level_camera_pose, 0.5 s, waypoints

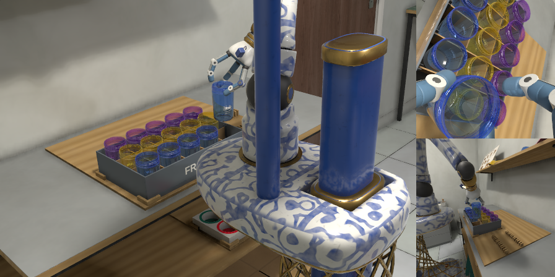R 3 550 1532, -68 72 -17, -55 -35 76, 60, tips 0 -42 146, 24 14 144, -37 23 147. Base. Camera 803, -2 43 90, 100 5 0
R501638633432572483445465576060t500500500i500500500m500500500 B500500500

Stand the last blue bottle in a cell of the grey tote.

R501656633433573483444466575044t500512498i500501500m511485496
